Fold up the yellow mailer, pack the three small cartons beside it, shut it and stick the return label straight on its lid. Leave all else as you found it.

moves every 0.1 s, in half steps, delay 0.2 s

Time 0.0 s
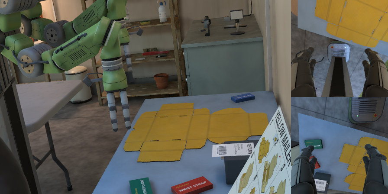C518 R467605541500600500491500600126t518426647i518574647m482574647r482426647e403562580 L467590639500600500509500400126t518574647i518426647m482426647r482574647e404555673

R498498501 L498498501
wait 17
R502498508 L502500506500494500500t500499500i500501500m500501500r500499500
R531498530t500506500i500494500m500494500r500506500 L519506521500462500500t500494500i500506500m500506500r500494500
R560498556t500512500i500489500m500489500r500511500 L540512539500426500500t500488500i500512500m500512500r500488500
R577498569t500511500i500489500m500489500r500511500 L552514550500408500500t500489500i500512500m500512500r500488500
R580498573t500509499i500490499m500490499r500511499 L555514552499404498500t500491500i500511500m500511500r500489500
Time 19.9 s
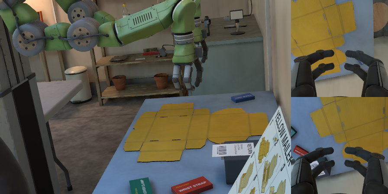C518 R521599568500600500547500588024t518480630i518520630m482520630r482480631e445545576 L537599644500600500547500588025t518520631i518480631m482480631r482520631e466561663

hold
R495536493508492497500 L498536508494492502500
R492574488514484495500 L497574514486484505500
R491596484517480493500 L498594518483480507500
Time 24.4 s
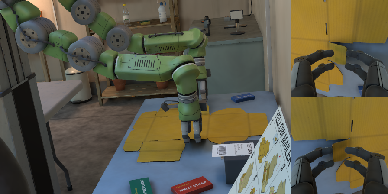C518 R521637568505597525519475595024t518479631i518520630m482520630r482481631e444559570 L536637644495597475520525595025t518521631i518480631m482480631r482519630e463568671

R503482529t500504499 L492480471t500496499
R502490521r500499500 L494490480r500500501
R498500508 L495500493
R495512493r500497501 L498512508t500499501r500502502
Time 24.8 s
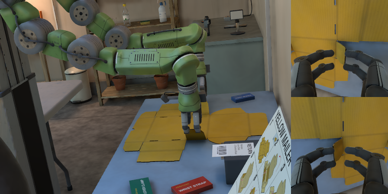C518 R522633572505597525519475595022t518482629i518520630m482520630r482484629e444559572 L536633640495597475520525595022t518518629i518480631m482480631r482517629e463568670

R494522480t500500501r500497502 L500522522r500503502
R491528470r500496502 L504526531r500504502
R491532465r500495502 L504532534t500500501r500504502
R492542471t500500501r500496502 L503544529
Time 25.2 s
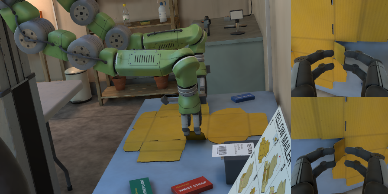C518 R521637568505597525519474595022t518482630i518520630m482520630r482482630e445559570 L536637644495597475520526595022t518518630i518480631m482480631r482518630e464568671

R493548483t500498500r500499500 L502550521t500502500
R496536505t500498500r500501500 L496536498t500502500
R501512523 L493510478
R502486528493500500500 L489486474506500498500
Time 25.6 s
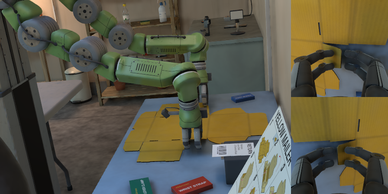C518 R521646565505597526520474595023t518480630i518520630m482520630r482479631e446560567 L537646646494597475519526595024t518519630i518480631m482480630r482520631e466566673

R500472522488500501500 L491470480511500498500
R502464521490500500500 L492464481511500498500
R500466522494500502500 L493466478506500498500
R504470527501500502500 L494470473500500500500
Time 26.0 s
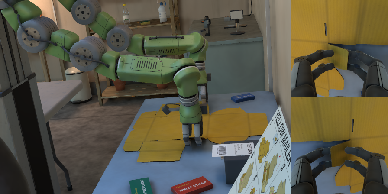C518 R521641570505598519520480596024t518480630i518520630m482520630r482480631e445560572 L536641642496598481520520596024t518520630i518480631m482480630r482520631e463568669

R503474529507500500500 L492474471494500502500
R504478531511500498500 L493478468488500503500r500499499
R504480534515500497500 L492480467485500503500
R503484537515500497500 L491484465485500503500
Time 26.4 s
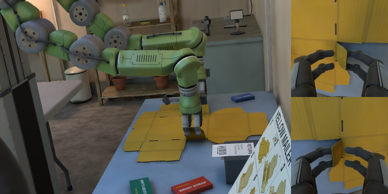C518 R523636575505597523520477595024t518480630i518520630m482520630r482480631e444559573 L535636636495597477520524595024t518520630i518480631m482480630r482521631e462568668

R504488538515500497500 L490488464485500503500
R507494539517500496500 L490494464485500503500
R506500537519500496500 L490500464482500502500t500500501
R504508538519500496500t500501500 L490508464481500504500
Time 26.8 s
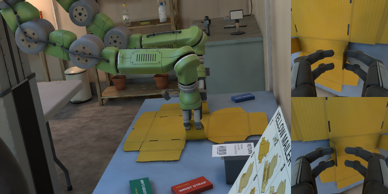C518 R524634583507594534519466592024t518480630i518520630m482520630r482480631e445559574 L533634629493594467519534592024t518520630i518480631m482480630r482520630e462568667

R504514538518500495500 L490512464481500504500
R505518535518500495500 L491518465481500504500t500499500
R504522531519500496500 L491522470481500504500
R501522523518500498500 L494524477482500502500
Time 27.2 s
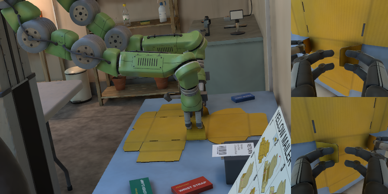C518 R526637592509588547518452586023t518481630i518520630m482520630r482480631e446559574 L531637619490588453518548586024t518520631i518480631m482480630r482520630e463567667

R500520517515500497500t500499500 L494520485485500503500
R498518511509500496500 L493516490489498502500
R498514508508500497500 L495512493493498500500
L495508496
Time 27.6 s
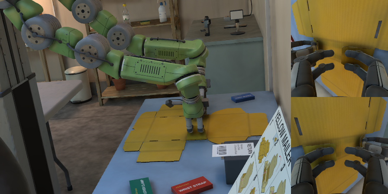C518 R527641596511583555517444581024t518480630i518520630m482520630r482480631e449559573 L531641616489583445516556581024t518520631i518480631m482480630r482520630e466565667

hold
Lt500501500
Rt500500501
hold
R496500501497500499500 L496498501
R494488495489500502500 L497488507509502499500
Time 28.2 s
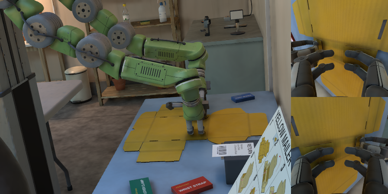C518 R527642596511582556516443580024t518480630i518520630m482520630r482480631e450558572 L531642616489582444516557581023t518519630i518480631m482480630r482520630e466565667

R493474486479500505500 L500474517521502495500
R492464474470500506500e483508514 L502464528532500493500t500501500
R488466465466500507500e489502515 L503466539536500492500e493504493
R488476455461500507500 L506476547538500491500e495506489
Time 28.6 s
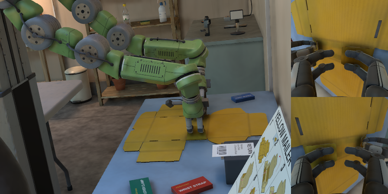C518 R526639594509588547518452586023t518480631i518520630m482520630r482480631e447560575 L531639618490588453518548586024t518520630i518480631m482480630r482520630e463567666

R488488450461500507500 L508488550539500493500
R488500450464500508500 L510500549537500494500
R485506457467500508500 L504504545533500495500
R452504482479500505500 L462504536519500496500
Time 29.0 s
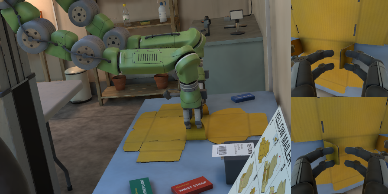C518 R524636582504598520520480596024t518480631i518520630m482520630r482480631e445560577 L534636630496598481520520596025t518521630i518480631m482480630r482520630e462568664

R415498503494500502500 L419498531506500498500
R396494501504500499500 L405496541497500499500
R403494482508500497500 L418494557491500501500
R422500447513500498500 L449500578486500505500
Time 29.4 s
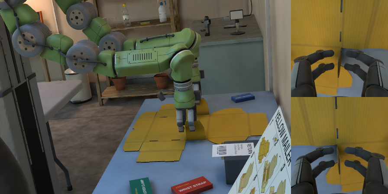C518 R513636580502599512520488597024t518480631i518520630m482520630r482480631e431567579 L524636636498599488520512597025t518521630i518480631m482480630r482520630e448578668

R443506420518500498500 L479506597483500507500
R457512406516500499500 L498512603485500506500
R460518403512498499500 L501516604489500502500
R460522403507498500500 L501520604494500502500
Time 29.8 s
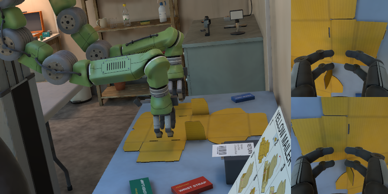C518 R497636568505598521520478596024t518480631i518520630m482520630r482480631e420570574 L515636653496598478519522596025t518521630i518480631m482480630r482520630e441581677

R462522412 L501522597
R476512444 L500514560
R488504479 L499504523
Lt500499500
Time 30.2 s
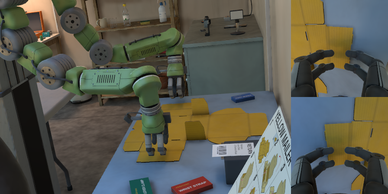C518 R490641549505596526519473594024t518480631i518520630m482520630r482480631e419571567 L516641674495596474519527594025t518521630i518480631m482480630r482520630e442581683

hold
hold
hold
hold
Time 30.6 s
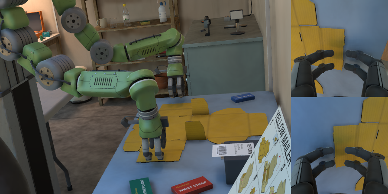C518 R490641548505596526519474595024t518480631i518520630m482520630r482480631e418571567 L516641675495597474519526595024t518520630i518480631m482480630r482520630e442581683

R501498502
L500500500
hold
R498500501
hold
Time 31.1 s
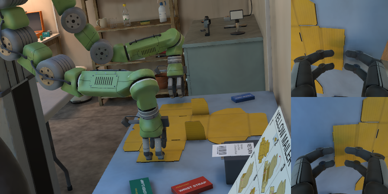C518 R490641548505597526519474595024t518480631i518520630m482520630r482480631e419571567 L516641675495597475519526595024t518520630i518480631m482480630r482520630e442581683

R498502501 L497500499
R496518501500502500500 L496518498
R492534503 L497534495
R493536505 L498534494
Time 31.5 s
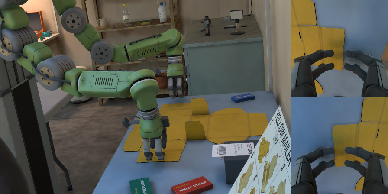C518 R490642548505597525519474595024t518480631i518520630m482520630r482480631e419571567 L516643674495597475519526595024t518520630i518480631m482480630r482520630e442581683

R498524504 L498524497
R500512507 L495512493
R500504514 L494506487t500501501
R500504517 L493506483
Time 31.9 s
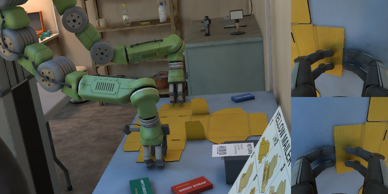C518 R490647549505597525520474595024t518480631i518520630m482520630r482480631e419572568 L516647673495597475519526595024t518520630i518480631m482480630r482520630e442581683

R501504516 L494504485
R501502512t500501500 L495502489
R498498508t500502499 L494500492497502499500
R499492506r500503499 L495494493t500497500r500497500
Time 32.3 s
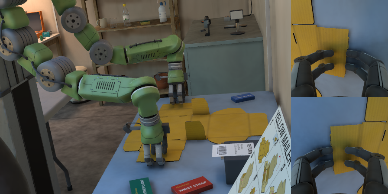C518 R490647551505597525520475595027t518477631i518520630m482520630r482477631e419572568 L515647672495597476519525595027t518523631i518480631m482480630r482522631e442582682

R498484504t500504499 L495484496t500496500
R500474507t500505498r500505498 L497474495t500495499r500495499
R500470510t500506498 L496470491
R501466516r500505498 L493468486t500494497r500495498
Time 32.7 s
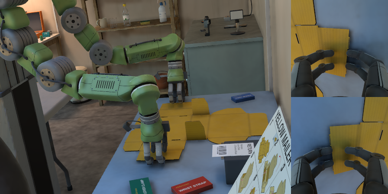C518 R490645551505597525520475595027t518477632i518520630m482520630r482477631e418572569 L515644671495597475520525595027t519523632i518480631m482480630r482523632e441582682

R500468522t500506498r500505498 L494468480r500494498
R503470525t500506498r500505498 L493470476t500493497r500494498
R504474527t500507498r500505499 L492472471
R505480528r500505499 L492478471t500497499i500503499m500503499
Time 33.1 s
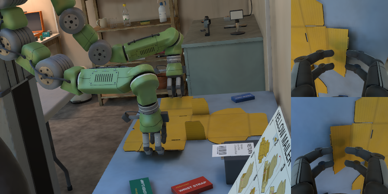C518 R490637553505597525520475595025t518479630i518520630m482520630r482479630e417570570 L515637669495597476520525595026t519521631i518480631m482480630r482521630e441581681

R504486527 L492486474t500497499i500506498m500506498r500496499
R502494521 L494494480r500496499
Rt500502501r500500501 Lt500497500i500505498m500505498r500495499
Rt500500501r500499502 Li500502499m500501499r500497500
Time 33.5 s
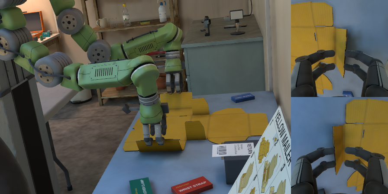C518 R491633557505597525520475595020t518484628i518520630m482520630r482484628e417569571 L514633665495597475520525595017t518518628i518485629m482485629r482517628e440581680

R498506501t500499502r500498503 L497506499t500500501i500499500m500499500r500499501
R497514492t500498502r500497503 L500514510i500497501m500497501r500501501
R494524480t500498502r500496503 L502524521t500502502r500502502
R492530474t500498502 L504530527t500502502i500497501m500497501
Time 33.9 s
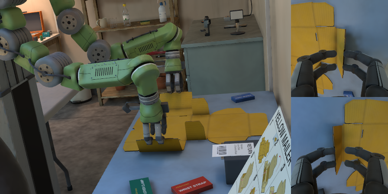C518 R491634556505597525520474595021t518483629i518520630m482520630r482483629e417569571 L514634666495597475520525595015t518516628i518485629m482485628r482516628e440581680

R487530475r500497502 L498530528m500498501
R461518483 L473518531t500499501i500501501m500501501r500498501
R433502495 L441504531t500501500i500499501m500499501r500501500
R418492518r500501499 L416492516i500497501m500497501r500502501
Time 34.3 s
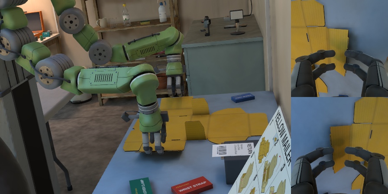C518 R488639551505597526520474594023t518480631i518520630m482520630r482479632e416571570 L513640672494597475520526594020t518518630i518483630m482483630r482518630e439582682

R419490541t500500499 L407490496
R431498559 L414496474
R448508569 L425506457m500499500r500501500
R468518578 L440518441t500501501
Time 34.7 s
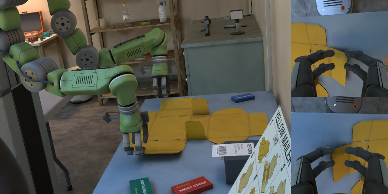C518 R472638559506597525520474595023t518481631i518520630m482520630r482480631e400573577 L495638671496597475520526595023t518519630i518480630m482480630r482519631e422586681

R483524577 L453524435
R492516552 L472518456
R496506519
hold
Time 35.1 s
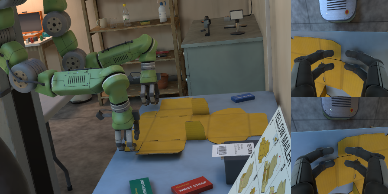C518 R468642573505597525520475595023t518481630i518520630m482520630r482480631e392574582 L486642660495597475520525595025t519520631i518480630m482480630r482520631e412587680

L498498501
hold
hold
R499512498 L498512497500498500500
R501526497 L497526495
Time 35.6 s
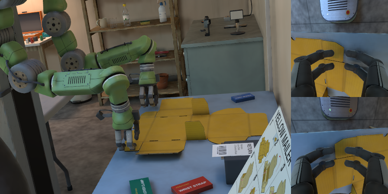C518 R468642573505597525520474595023t518481630i518520630m482520630r482480631e392574582 L486642660495597475520526594025t519521631i518480630m482480630r482520631e412587680

R500530500 L498530497
R499526503 L498526497
R500514507 L497514492
R500504514 L494506487
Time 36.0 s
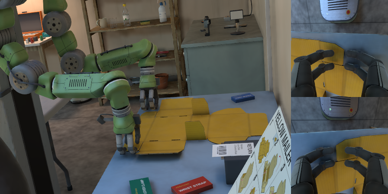C518 R468647573505597526520474594023t518481630i518520630m482520630r482480631e393575582 L486647659495597475519526595025t519521631i518480630m482480630r482520631e412587680

R500504517t500499501 L493506486t500499500
R501502516 L493504486
L495502489
R500498507502498499500 L494500492
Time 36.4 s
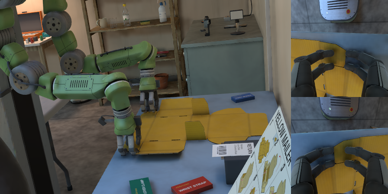C518 R468647575505597525520475595025t519479630i518520630m482520630r482480631e393575582 L485647657495597476519525595025t519521631i518480630m482480630r482521631e412587679

R499492506t500503500 L497494495t500496500r500497500
R498484504r500503499 L498486497
R499476506t500505499r500504498 L497476495t500495499r500496499
R501470509t500505498r500505498 L496468491t500495498r500496498
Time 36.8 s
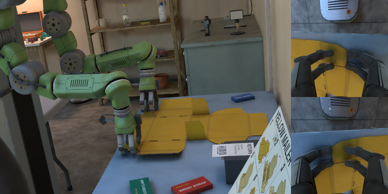C518 R468646575505597525519475595027t519477632i518520630m482520630r482477632e392575582 L485647657495597475519525595027t519523632i518480630m482480630r482523632e412587679

R500466514r500505498 L494466487t500494498r500495498
R501466519t500506498r500505498 L495468482
R503470522t500506498r500505498 L493470476t500494498
R504474527 L494472473
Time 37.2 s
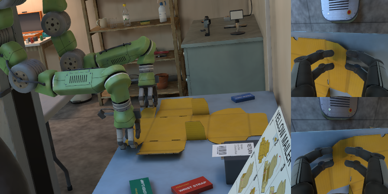C518 R469640576505597525519475595026t519478631i518520630m482520630r482478631e392573582 L485640656495597475519525595026t519521631i518480630m482480630r482521631e412587679

R505478528r500500501 L491478470t500495498r500497499
R505482528t500504500r500498501 L492484471
R502490521r500497502 L494492480t500498500r500500501
R501500509r500496502 L495500493t500499501
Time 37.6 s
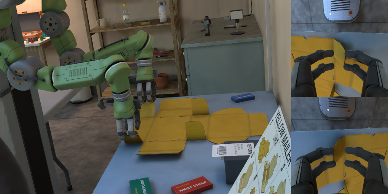C518 R469634581505597524519475595022t519481629i518520630m482520630r482483629e391572582 L484634651495597475519525595022t519518629i518480630m482480630r482517629e412586679

R497512492r500496502 L500512510t500500502r500502503
R494522480t500501501r500495502 L503522522t500501502r500503503
R491528470t500499501r500497502 L504528531t500502502r500504503
R491530465t499498501r500499502 L504532534t499502502r500504503
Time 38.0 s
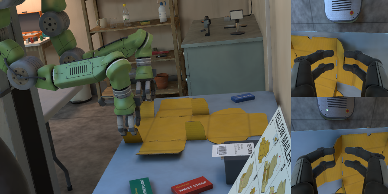C518 R470634581505597525519475595020t519484629i518520630m482520630r482480630e391572582 L484634651495597475520525595021t519517629i518480630m482480630r482516629e412586679

R493542468t500497501r500501501 L503544529t500502501
R495552482r500502499 L502552518r500501500
R498538504r500502499 L498538497r500500499
R501512523t500499500 L493512478
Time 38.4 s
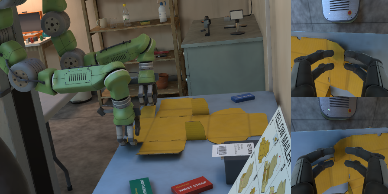C518 R468644574505596526519474595023t518481631i518520630m482520630r482478631e393574582 L485644658494596474519526595024t518520631i518480630m482480630r482520632e412587679

R502488528493500500500 L492488474506500498500
R503472522489502502500 L494472480511500498500
R502466521491500501500 L495466482509500496500
R503466522496500501500 L493468478506500498500
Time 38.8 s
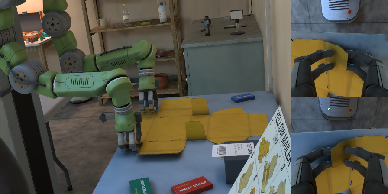C518 R469644578505597523519477595024t518480631i518520630m482520630r482479631e392574582 L484644654495597477520523595024t519520631i518480630m482480630r482520631e411587679

R504470527500500500500 L494470473500500500500
R505474528507500500500 L492474471492500503500
R507478532511500498500 L493478468488500503500
R505482533513500498500r500501500 L492482467485500503500t500500499e504504499
